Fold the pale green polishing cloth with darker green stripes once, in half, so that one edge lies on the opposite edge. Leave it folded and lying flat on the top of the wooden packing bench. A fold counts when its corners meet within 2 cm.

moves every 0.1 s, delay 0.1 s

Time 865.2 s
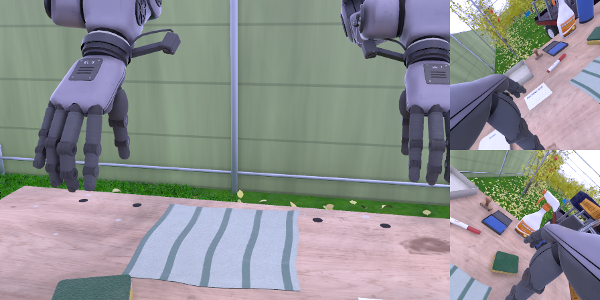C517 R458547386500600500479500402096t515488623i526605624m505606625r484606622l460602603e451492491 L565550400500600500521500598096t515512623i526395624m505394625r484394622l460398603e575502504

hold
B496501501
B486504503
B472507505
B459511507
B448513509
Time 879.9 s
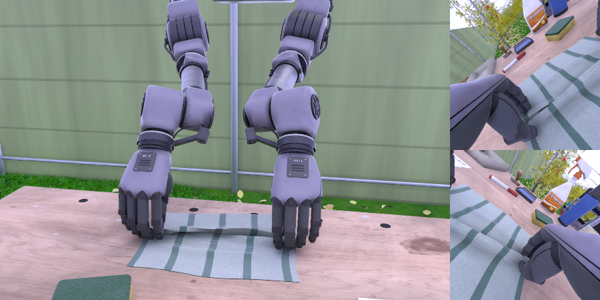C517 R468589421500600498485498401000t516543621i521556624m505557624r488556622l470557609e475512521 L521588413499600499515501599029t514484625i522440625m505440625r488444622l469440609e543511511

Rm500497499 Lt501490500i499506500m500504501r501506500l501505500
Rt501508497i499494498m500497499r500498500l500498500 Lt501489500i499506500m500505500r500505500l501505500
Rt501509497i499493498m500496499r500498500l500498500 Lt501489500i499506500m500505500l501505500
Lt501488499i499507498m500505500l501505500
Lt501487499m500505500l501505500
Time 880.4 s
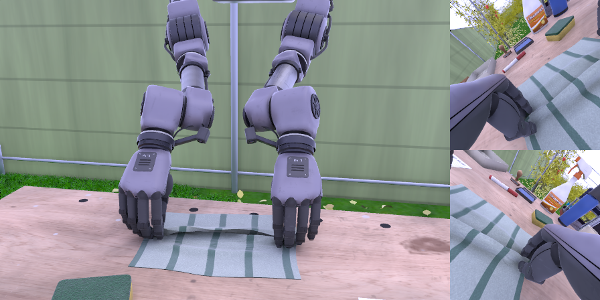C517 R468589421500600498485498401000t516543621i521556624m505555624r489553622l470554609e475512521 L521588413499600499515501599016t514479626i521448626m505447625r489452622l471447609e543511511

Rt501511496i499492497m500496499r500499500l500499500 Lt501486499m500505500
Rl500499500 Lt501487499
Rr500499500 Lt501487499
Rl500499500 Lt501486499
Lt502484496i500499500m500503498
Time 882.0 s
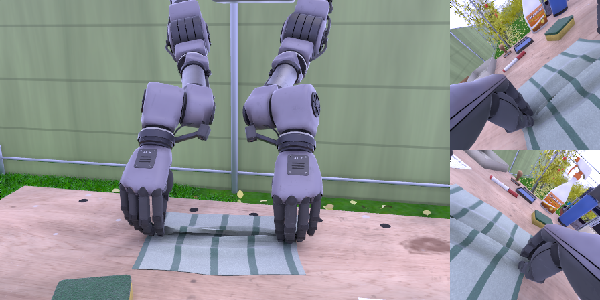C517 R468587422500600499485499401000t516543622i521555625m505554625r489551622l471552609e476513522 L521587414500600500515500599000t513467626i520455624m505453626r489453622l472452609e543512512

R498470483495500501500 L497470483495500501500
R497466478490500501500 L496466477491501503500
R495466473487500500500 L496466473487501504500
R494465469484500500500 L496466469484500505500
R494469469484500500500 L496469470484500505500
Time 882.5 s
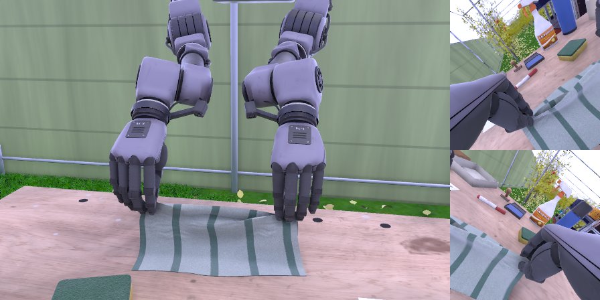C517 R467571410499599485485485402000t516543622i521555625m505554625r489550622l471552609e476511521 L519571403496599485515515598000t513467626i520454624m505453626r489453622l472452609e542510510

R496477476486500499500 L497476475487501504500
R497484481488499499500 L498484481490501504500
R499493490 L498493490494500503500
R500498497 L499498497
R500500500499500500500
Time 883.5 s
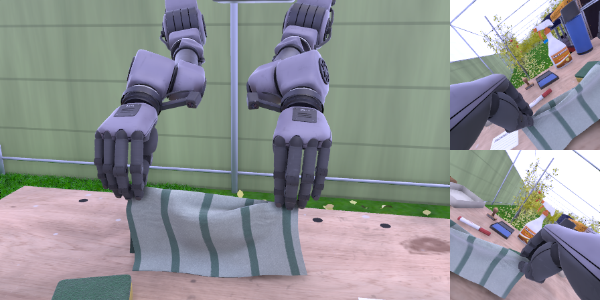C517 R465562400500594465486466407000t515543622i521555625m505554625r489550622l471552609e474508517 L517562392489594468514534593000t513467626i520454624m505453626r489453622l472452609e543506506

hold
R499500499
hold
hold
hold
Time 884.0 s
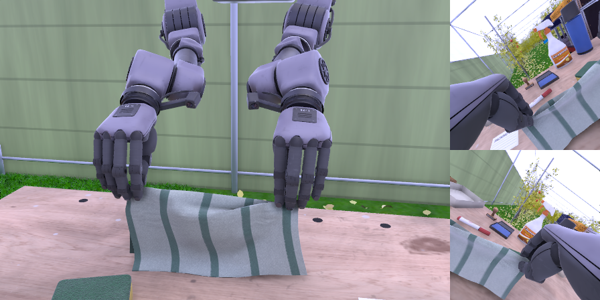C517 R465562400500594465486466407000t515543622i521555625m505554625r489550622l471552609e473507517 L517562392489594468514534593000t513467626i520454624m505453626r489453622l472452609e543507506

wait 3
R500505504500500498500 L501505503500501502500
R500510509500499496500 L502510508500502505500
R501511519499498493500 L506511517501503508500
R502508526498496490500 L507507525502504510500
R503506533498496489500 L507505532502504512500
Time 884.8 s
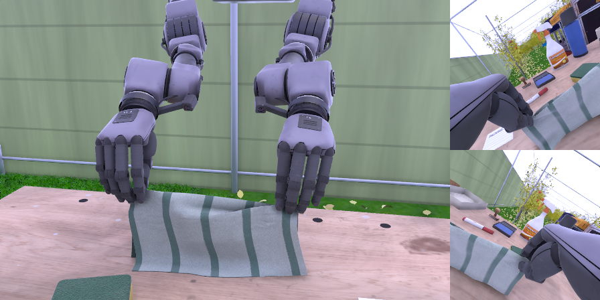C517 R465565405508593464485466407000t515543622i521555625m505554625r489550622l471552609e474512521 L518565397481593469514534593000t513467626i520454624m505453626r489453622l472452609e545511510

R504506536498496489500 L507506536502504513500
R505508539498495489500 L508508539501505513500
R505511541497495489500 L508510540500505512500
R504514540495496490500 L507514540498504510500
R504518539494496491500 L507518538497503507500
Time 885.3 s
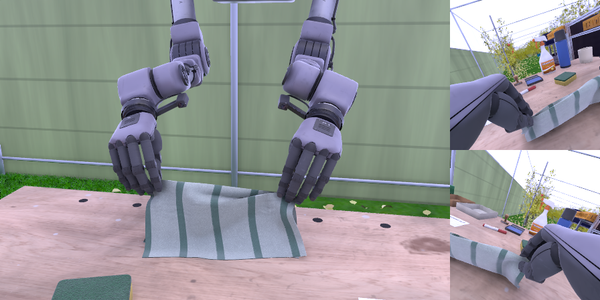C517 R468569424528588462486464408000t515543622i521555625m505554625r489550622l471552609e474528541 L521569416459587473514536592000t513467626i520454624m505453626r489453622l472452609e551528530

R504522537493497493500 L507523537495502506500
R504526535493498495500 L506525535494502506500
R504527530493499498500 L505526530493501504500
R504525524493499500500 L504524524493500502500
R503520517494500501500 L503521517494500501500
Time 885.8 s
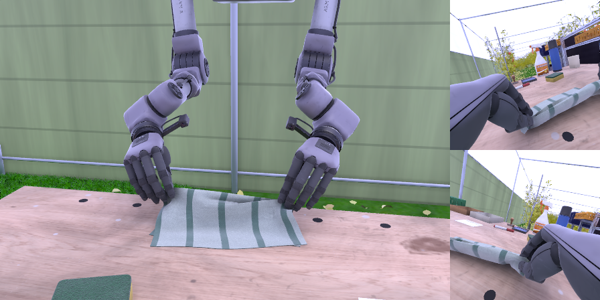C517 R471581442537580452486454412000t515543622i521555625m505554625r489550622l471552609e473536561 L524580434451580465513546588000t513467626i520454624m505453626r489453622l472452609e557536549

R501515512495500501500 L502516512495500501500
R501509506 L501509506
L500503502
hold
hold
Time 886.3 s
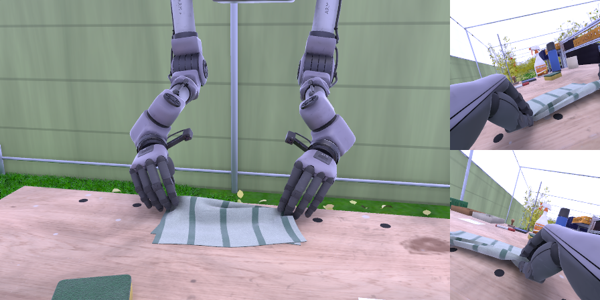C517 R471586446536577448487449415000t515543622i521555625m505554625r489550622l471552609e471538567 L525586438450577461512551585000t513467626i520454624m505453626r489453622l472452609e560537554

hold
hold
hold
R501499500
L499500500
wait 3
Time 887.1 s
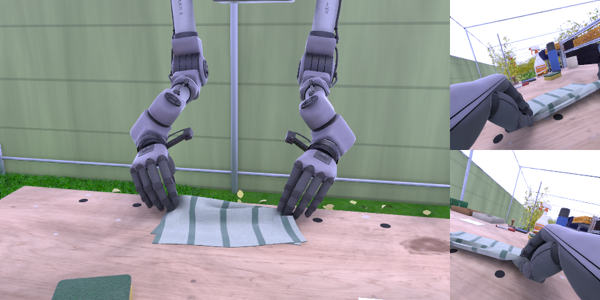C517 R472586446536577448487449415000t515543622i521555625m505554625r489550622l471552609e472538567 L524586438450577461512551585000t513467626i520454624m505453626r489453622l472452609e560537554

hold
Rt501508497i500494498m500499499r500503500l500502500 Lt504478492i500505498m500502498r500497500l499497501
Rt500493501i501506500m500510501r499509500l498508501 Lt503494497i501488503m500488501r499488501l497486502
Rt500477503i502519501m500521501r498521501l495523501 Lt502512499i502474503m500476501r498473501l495476501
Rt500472503i502523501m500517501r498523500 Lt502521499i503471501m500475500r497472500l495476500
Rm500516500r499516500 Lt500522500i502477499m500484499r498481499l497486499
Rr499511499l498508499 Li501487498m500488499r499491499l499493499
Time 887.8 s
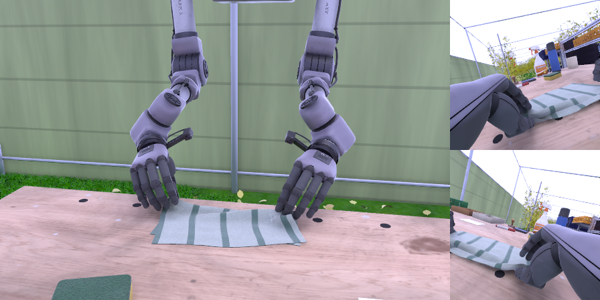C517 R472586446536577448487449415032t515525625i523571626m505571626r487569623l467571611e472538567 L524586438450577461512551585027t515474625i522433627m505432626r487429623l467430611e560537554

Rt499491500l499506499 L500501501t499509500l499495499
Rt499491500l499504499 Lt499509501m500496500
Rt499491500r500501500 Lt499509501
Rt498490500 Lt498509501
Lt498509500
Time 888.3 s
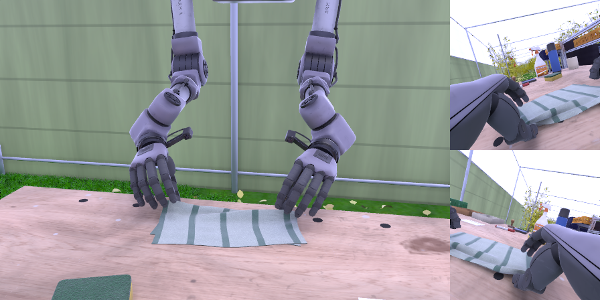C517 R471585445536577448487449415046t516518624i523579626m505580625r486580622l465580609e472537567 L524585437450577461512551585047t516483624i523420625m505421625r486420622l465421610e560537553

Rt498490500 Lt498509500
R500502503t498490500 L501503503t498510500
R499502503t498490500 L502503503
R497502505t498490500 L504502504t498510500
R494500507t497491500 L508500505t497510500
R490495512501500500500 L514495508501501499500
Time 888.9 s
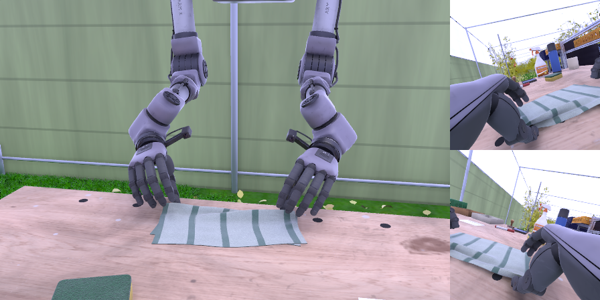C517 R471584446536577448487449415051t516513624i523579626m505580625r486580622l465580609e471538567 L525584437450577461512551585050t516486624i523420625m505421625r486420622l465421610e560537554

R485488515503500499500 L520488509503501499500
R479478516506500500500t499499500 L525478509506500498500t498503500
R475467513509501501500t501505501 L527467506508498496500t501495500
R473461511512502502500t502507501 L528460503511498495500t502493500
R472459510514502503500t501506500 L529459501513498494500
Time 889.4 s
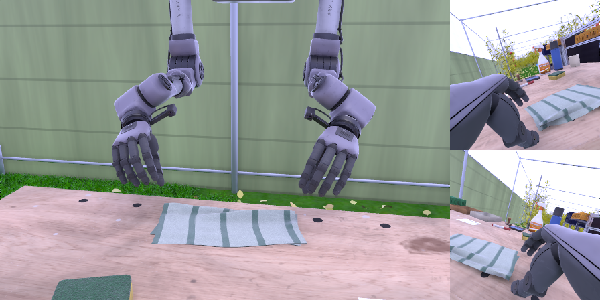C517 R461574453536582455486457411055t514510625i523579626m505580625r486580622l465580609e468539573 L537574442453582468514542590055t514491624i523420625m505421625r486420622l465421610e565539559

R475464507513502503500 L526463498512498494500t501496500
R480471504511501502500 L520471497510499495500
R488483502507500501500 L512483498506500496500
R495491500 L506492499503500498500
R498498500501500500500
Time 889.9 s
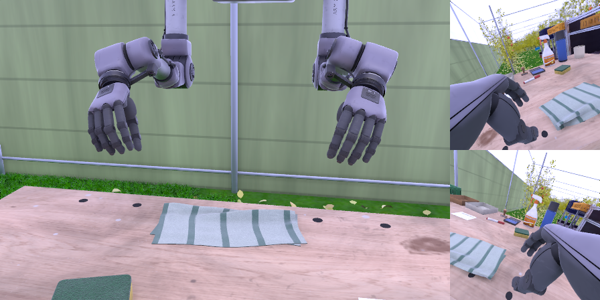C517 R451560456532590470485474405050t515514624i523579626m505580625r486580622l465580609e462539570 L548560442461590482515526596050t515486624i523420625m505421625r486420622l465421610e570538553

hold
hold
R506504492503499501500t500496500i500504500m500503500r500503500l499503500
R513509484506499501500t500493500i501507500m500507500r499507500l499507500
R520512474509498502500t500491500i501509500m500509500r499509500l499506501
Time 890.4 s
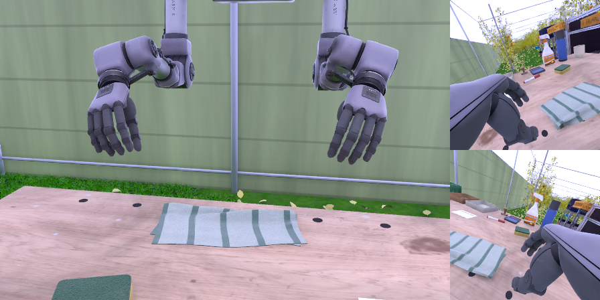C517 R452561455532591473486477404054t515513624i524581626m505581625r486581622l465582609e462538568 L547560442461590482514525596050t515486624i523420625m505421625r486420622l465421610e570538553

R524515469511497503500
R526516466512497505500
R526516467512497506500l499503499
R523514472511497507500
R520512476510498508500
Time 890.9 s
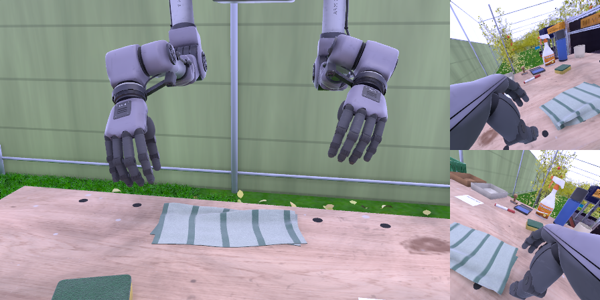C517 R464569440526596494492496400069t514505624i524589626m505589625r485589622l463588609e472531547 L548560442461590482514525596050t515486624i523420625m505421625r486420622l465421610e570538553

R517511479509498508500
R517512478509498507500
R515516479508498507500
R512520480508498507500
R508521486507498506500
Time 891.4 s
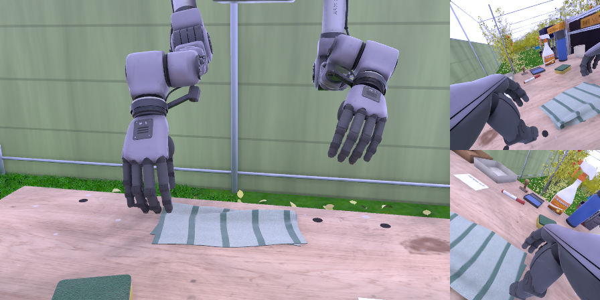C517 R472576429513599511495511401069t514505624i524589626m505589625r485589622l463590609e477519529 L548560442461590482514525596050t515486624i523420625m505421625r486420622l465421610e570538553

R504517490505498504500
R502511496503499502500
hold
hold
hold
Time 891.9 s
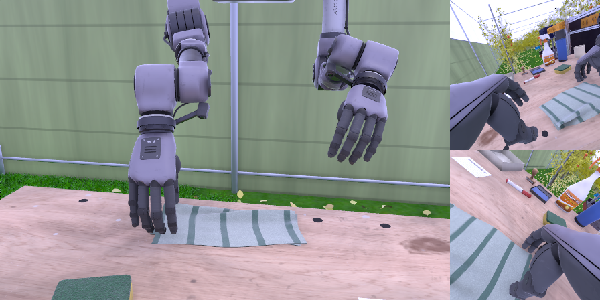C517 R474582426508598518496518402069t514505624i524589626m505589625r485589622l463590609e476508518 L548560442461590482514525596050t515486624i523420625m505421625r486420622l465421610e570538553

hold
R500507500500499502500
R501514500500499504500
R501514500
R500509499500500502500
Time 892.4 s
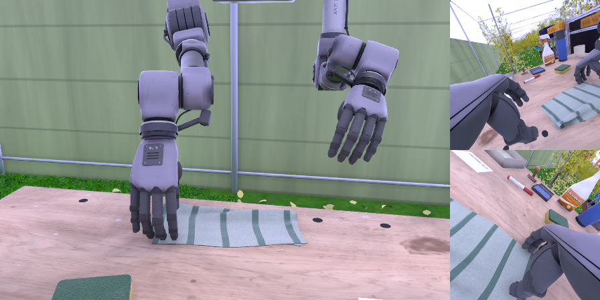C517 R474586426505598518497518402069t514505624i524589626m505589625r485589622l463590609e476507517 L548560442461590482514525596050t515486624i523420625m505421625r486420622l465421610e570538553

hold
Ri500501500
R500503503m500502500
Rm500503500
Ri500502499
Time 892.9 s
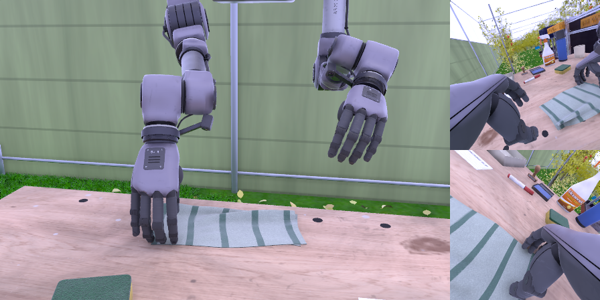C517 R474587425503599517497517401068t514505624i524588626m505588625r485589622l463590609e475505515 L548560442461590482515525596050t515486624i523420625m505421625r486420622l465421610e570538553

Rm500503501
R500503505501501500500i500502500
R499502507502503500500m500503501
R499502510503504499500
R498503511503505499500i500499500
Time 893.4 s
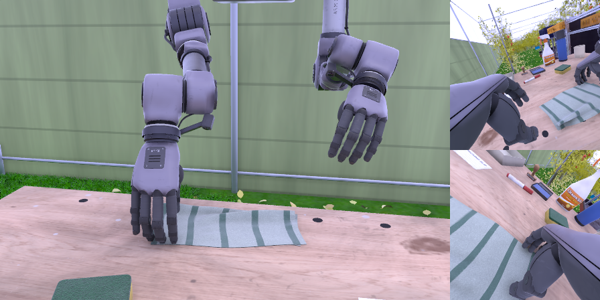C517 R474586426504598517494517402071t514505624i524590625m505591625r485589622l463590609e476507517 L548560442461590482515525596050t515486624i523420625m505421625r486420622l465421610e570538553

R498503512503505499500
R498503513504505499500
R499503512504505499500m500499501
R499503511503505499500
Rm500498501
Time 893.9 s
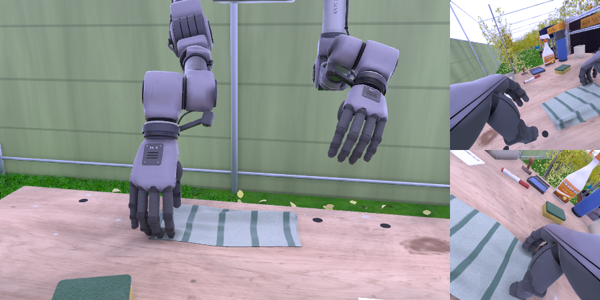C517 R473586430507598520486521403071t514505624i524589625m505591625r485589622l463590609e477512522 L548560442461590482515525596050t515486624i523420625m505421625r486420622l465421610e570538553

R500503506502501499500
Rm500498501
hold
hold
R500501503
R500498503501500499500
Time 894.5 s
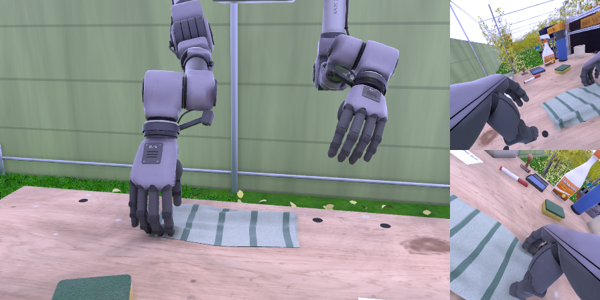C517 R473586431508598520485521403070t514505624i524589625m505589626r485589622l463590609e478513523 L548560442461590482515525596050t515486624i523420625m505421625r486420622l465421610e570538553

R498494502500501497500
R496488500498501495500m500500499
R491480501496501494500
R488476503495502493500
R491483503497501495500
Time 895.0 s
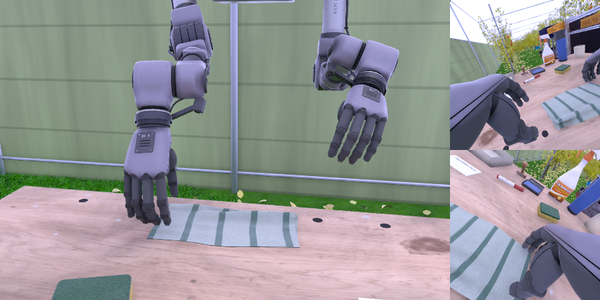C517 R471580432515598516485519403070t514505624i524589625m505589625r485589622l463590609e477516526 L548560442461590482515525596050t515486624i523420625m505421625r486420622l465421610e570538553

R497493501
R500498499500500499500
R500500500
hold
hold
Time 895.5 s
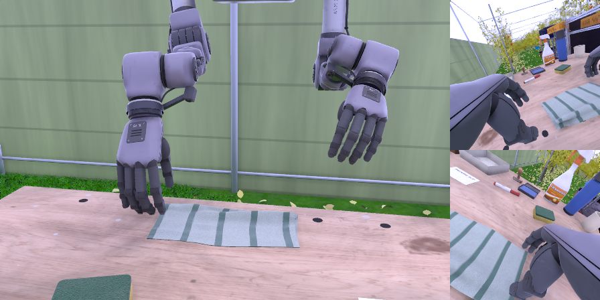C517 R469577433519597515485518403070t514505624i524589625m505589625r485589622l463590609e476519529 L548560442461590482515525596050t515486624i523420625m505421625r486420622l465421610e570538553

hold
R500502500 L500502500
R500507500e501508500 L500508500e500508500
R500513500e501515500 L500514500e500515500
R500515500e501517500 L500514500e500517500
R500509500e500510500 L500508500e500510500
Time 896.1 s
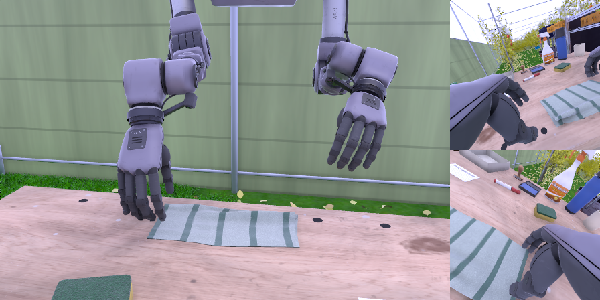C517 R469581433518597515485518403070t514505624i524589625m505589625r485589622l463590609e476522529 L548564442461590482515525596050t515486624i523420625m505421625r486420622l465421610e570541553

hold
hold
hold
hold
R500501498500500501500t501501500i500499500m500499500r500499500l500498501
R501501495500500502500t501505500i500495500m500496500r500496500l501493501
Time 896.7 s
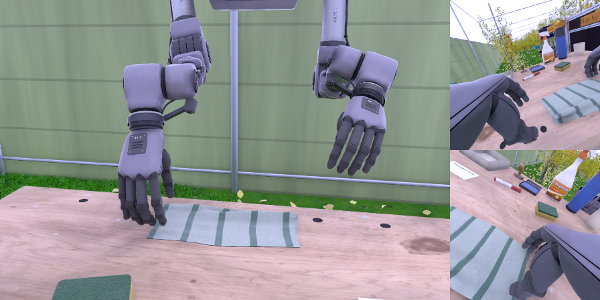C517 R469582433519597515485518403070t514505624i524589625m505589625r485589622l463590609e476524529 L548565442461590482515525596050t515486624i523420625m505421625r486420622l465421610e570544553

R502502492500500502500t500508500i499492500m500492500r501493500l502490501
R502502490500500503500t500510500i499490500m500490500r501490500l502489500
R502503490501500503500t500511500i499489500m500489500r501489500l502491499
R502502489500500503500t500511500i499489500m500489500r501489500l502491499
R502503489500500503500t500510500i499489500m500489500r501489500l502491500
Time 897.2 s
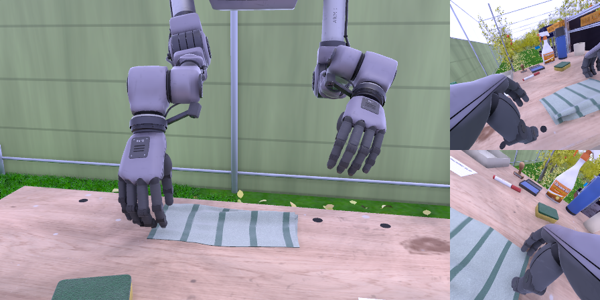C517 R470583429514598515484518403048t515515624i523578625m505578625r486579622l466576610e476520524 L548565442461590482514525596050t515486624i523420625m505421625r486420622l465421610e570544553

R502503490500500503500t500509500i500495500m500495500r500495500l501495500
R502503490501500503500t500503500i500495500m500495500r500495500l501496500
R501503490500500503500t500503500i500497500m500497500r500496500
R501502491500500503500t500503499m500498499
R501502494t501518495i499491497m500495498
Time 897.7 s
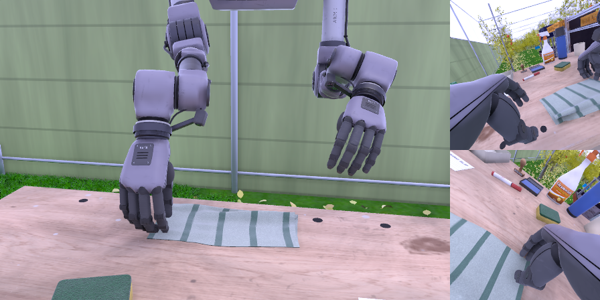C517 R470585423509598516483517403026t515526624i522567625m505567625r487567622l468567609e475513517 L548565442461590482514525596050t515486624i523420625m505421625r486420622l465421610e570544553

R501501497500500501500t500501500i500499500m500499500
Rt501507498i500496499m500498500
Rt499492502i500504501m500502501
Ri500503501
hold
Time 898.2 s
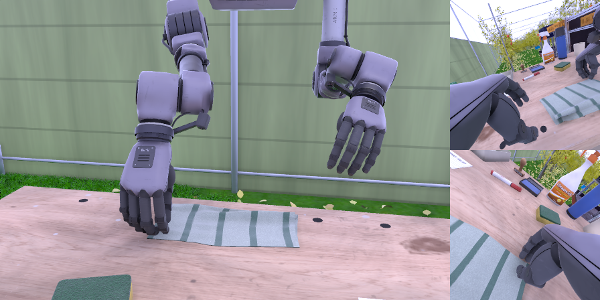C517 R471585422507598516483517403014t516534622i522562624m505564625r488565622l468567609e475509515 L548565442461590482515525596050t515486624i523420625m505421625r486420622l465421610e570544553

R500505500499500502500
R501510499498501503500
R502510499498501503500
R501506499
R500503500500500501500
